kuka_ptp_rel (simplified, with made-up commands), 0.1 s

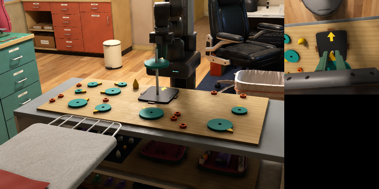R joints -22 22 106 -1 51 22, 430 77 192, 2 0 -100, 0 100 0, 18. Torso joints 498. Base. Camera 1922 642 662, -84 -38 -38, -40 92 -5

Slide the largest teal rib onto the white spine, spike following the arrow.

PTP_REL {A1 -0.05, A2 1.11, A3 0.57, A4 -0.03, A5 -1.68, A6 0.09}
GRIP(0.4)
